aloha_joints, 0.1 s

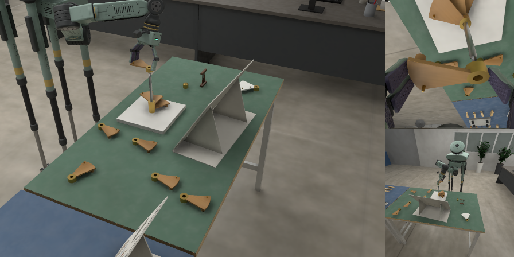R joints 53 121 -85 91 -74 110 135, 717 -106 235, -5 -37 -93, 99 -13 0, 104. Torso joints 613. Base. Camera 1643 -1233 947, -42 70 -58, 85 52 1
[0.932, 2.112, -1.476, 1.595, -1.294, 1.917, 2.356, 0.86, 0.613, 0.000, 0.000, 0.000]

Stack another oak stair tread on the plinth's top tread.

[0.933, 2.110, -1.477, 1.598, -1.295, 1.914, 2.357, 0.78, 0.613, 0.000, 0.000, 0.000]
